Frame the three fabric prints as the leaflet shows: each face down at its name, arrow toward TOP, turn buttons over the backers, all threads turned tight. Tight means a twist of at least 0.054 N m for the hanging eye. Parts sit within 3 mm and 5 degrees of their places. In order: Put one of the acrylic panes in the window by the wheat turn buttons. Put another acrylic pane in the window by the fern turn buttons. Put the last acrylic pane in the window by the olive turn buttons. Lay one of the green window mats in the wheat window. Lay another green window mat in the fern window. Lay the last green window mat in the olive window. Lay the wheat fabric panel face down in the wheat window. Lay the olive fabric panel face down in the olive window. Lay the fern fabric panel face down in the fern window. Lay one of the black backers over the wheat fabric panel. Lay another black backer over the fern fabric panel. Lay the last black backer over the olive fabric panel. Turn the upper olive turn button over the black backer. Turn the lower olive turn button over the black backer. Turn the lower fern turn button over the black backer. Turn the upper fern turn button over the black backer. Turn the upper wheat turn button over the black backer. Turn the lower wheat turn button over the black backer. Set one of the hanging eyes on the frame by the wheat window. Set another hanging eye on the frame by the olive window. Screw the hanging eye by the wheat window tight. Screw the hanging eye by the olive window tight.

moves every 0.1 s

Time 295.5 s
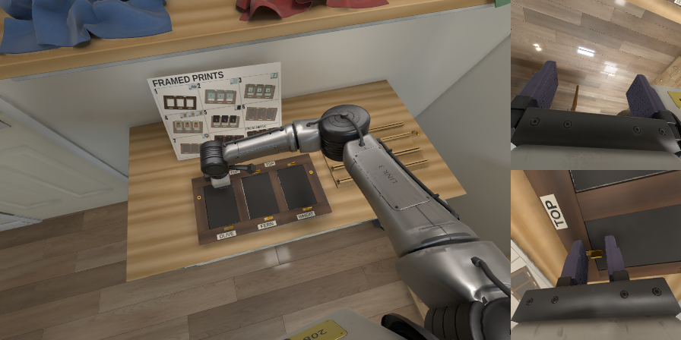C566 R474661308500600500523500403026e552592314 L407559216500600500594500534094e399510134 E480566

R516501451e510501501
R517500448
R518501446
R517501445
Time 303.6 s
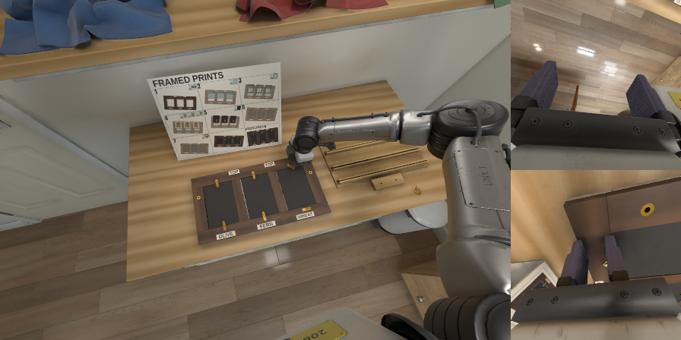C566 R541666333500600500523500403026e608581308 L407560216500600500594500534094e399510134 E480566

R490500493
R493499497
R497496499
R500489501
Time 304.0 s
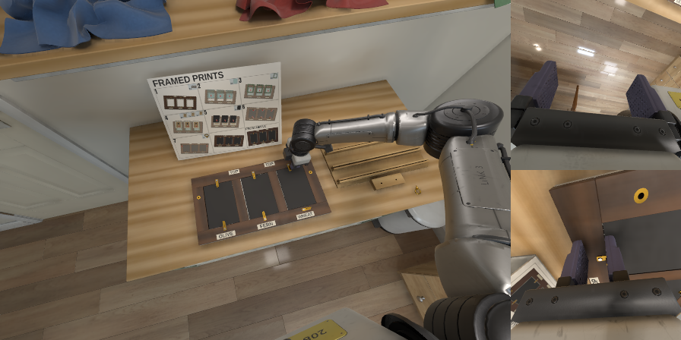C566 R538666332500600500523500403026e607582309 L407560216500600500594500534094e399510134 E480566

R502484500
R506489488
R510497473
R514501458e521498489
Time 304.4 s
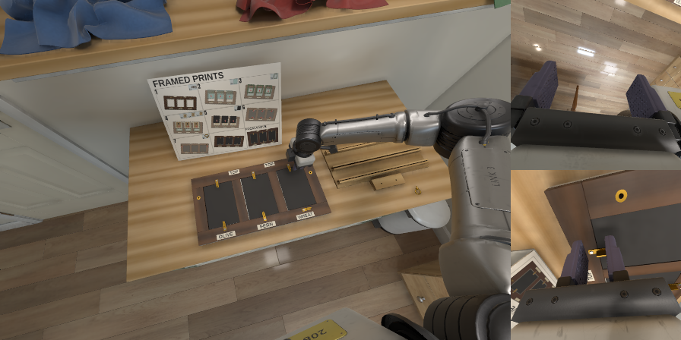C566 R540661326500600500523500403026e611580307 L407560216500600500594500534094e399510134 E480566

R517501450e522498487
R518500447
R517501446
R517501446
